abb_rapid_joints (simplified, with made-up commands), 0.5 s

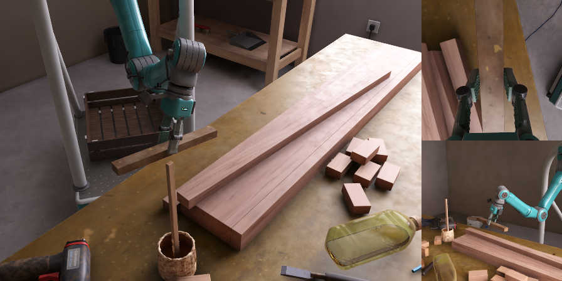R joints -11 33 93 -22 -114 70, 963 54 107, 23 -30 -93, -93 -36 -11, 36. Camera 1784 -72 708, -78 23 -58, 27 96 1
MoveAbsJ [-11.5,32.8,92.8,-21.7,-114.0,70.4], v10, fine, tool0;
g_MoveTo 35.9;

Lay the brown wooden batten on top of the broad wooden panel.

MoveAbsJ [-17.9,45.8,73.0,-21.0,-109.6,73.6], v300, fine, tool0;
g_MoveTo 26.2;
